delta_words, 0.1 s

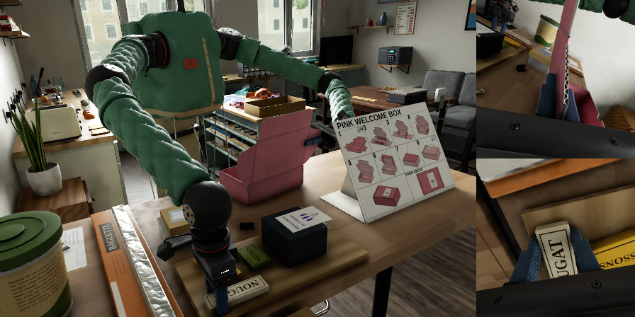R -68 493 521, 0 100 0, -45 0 89, 39. L 207 357 1061, -81 0 -59, -58 -24 78, 2. Base. Camera 526, -2 36 93, 100 5 0

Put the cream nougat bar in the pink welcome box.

R right 1 up 2 tipaway 0 close 2 L right 0 close 2 B500500500
